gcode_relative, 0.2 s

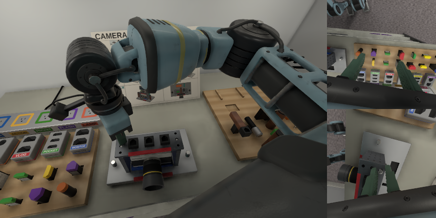R 433 -23 146, 0 1 -100, 99 15 0, 17. L 367 271 270, 0 0 -100, 42 91 0, 70. Base. Head -27 47. Camera 200 -36 468, 61 -31 -73, -45 -89 0

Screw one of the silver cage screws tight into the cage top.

T1 G91 G1 X0.0 Y-0.1 Z-0.3 A-0.1 B-0.2 C25.6 S17.4
